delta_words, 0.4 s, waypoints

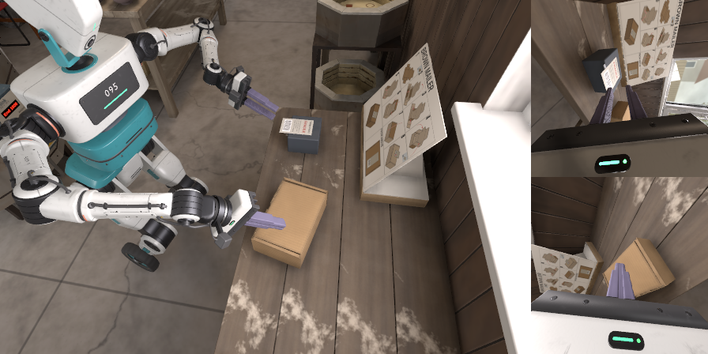R -17 719 410, 72 67 18, -64 75 -17, 0. L -29 746 876, 81 33 -48, 33 -94 -9, 30. Base. Camera 1634, -6 79 62, 100 7 0

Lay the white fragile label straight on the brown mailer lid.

R right 25 down 3 near 18 tipaway 1 cw 5 tipright 1 L left 9 down 38 away 9 tipnear 4 cw 2 tipright 9
